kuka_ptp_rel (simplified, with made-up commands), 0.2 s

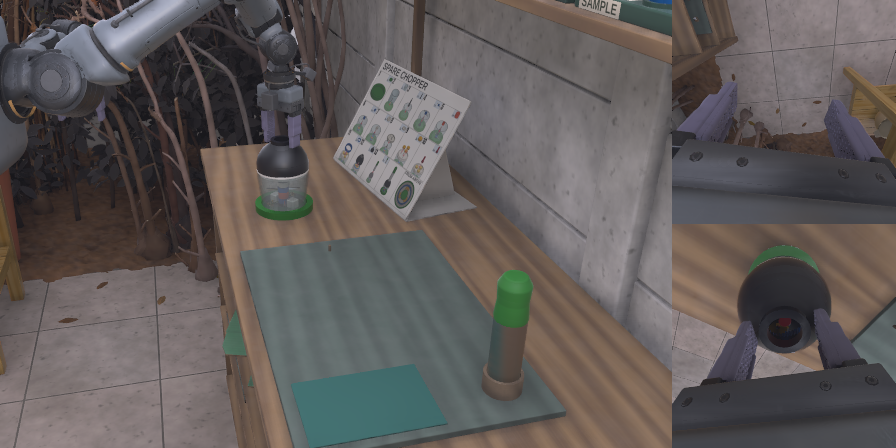R joints -21 126 -4 98 -57 29 -34, 411 -564 174, 0 -1 -100, -55 -83 1, 62. L joints 63 -20 -10 40 -1 -105 23, 666 -11 141, 0 0 -100, 0 100 0, 94. Torso joints 735. Base. Camera -1105 -729 716, 89 3 -45, 3 -100 0

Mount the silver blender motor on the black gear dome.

R: PTP_REL {A1 1.80, A2 0.86, A3 -0.43, A4 -0.05, A5 -1.19, A6 1.40, A7 -0.58}
L: PTP_REL {A1 0.02, A2 -0.02, A3 0.01, A4 -0.05, A5 0.01, A6 0.03, A7 0.00}
